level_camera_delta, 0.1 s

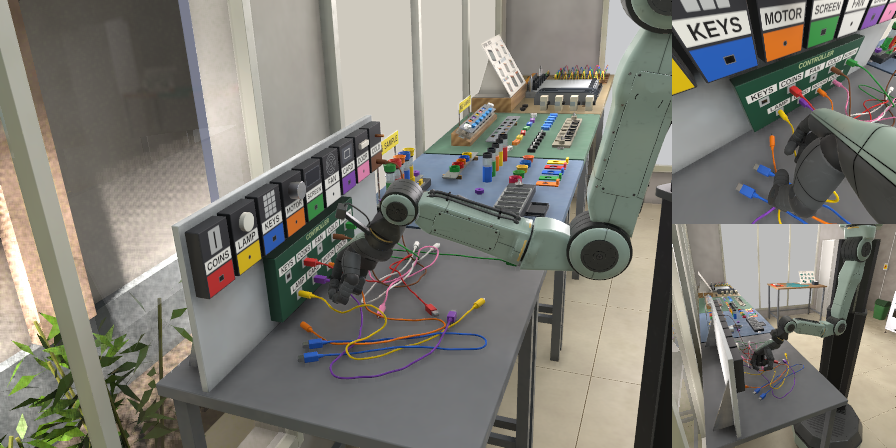R -53 609 1122, -44 83 -35, -19 29 94, 15, tips 22 33 128, 23 80 130, 8 53 89, -14 48 79. Base. Camera 1550, -3 36 93, 100 8 0

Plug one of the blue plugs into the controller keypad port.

R491537498522488507499t500499501i499500500m500500500r500499501 B500500500
